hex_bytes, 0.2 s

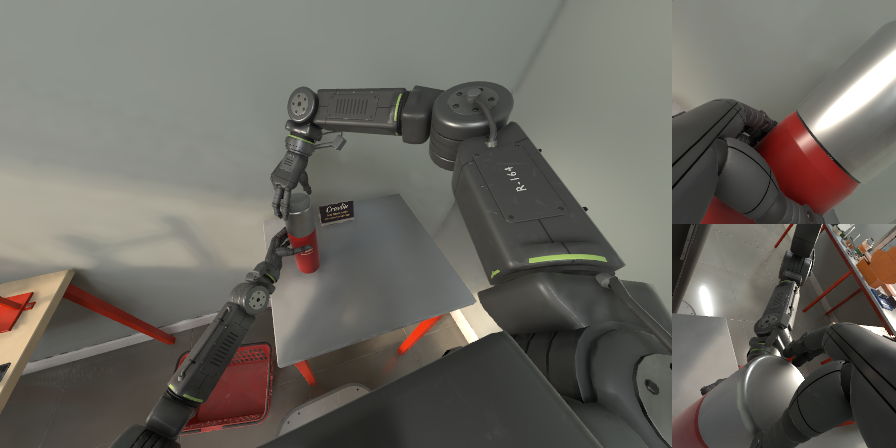R -94 368 389, 0 100 0, -53 0 -85, 81, tips 13 -11 103, 20 89 104, 5 89 105, -9 34 55, -18 33 50. L -96 495 385, 87 0 49, 49 0 -87, 69, tips 13 1 105, 18 -80 105, 4 -81 106, -10 -81 102, -23 -77 91. Base. Camera 642, 0 75 66, 100 0 0

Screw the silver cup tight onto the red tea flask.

7FF7FF8047FE80083918F7FE87E8157FC75F81880079C800800800800800800800800800800800800800541800800800800800800800800800800800800800800800800800800
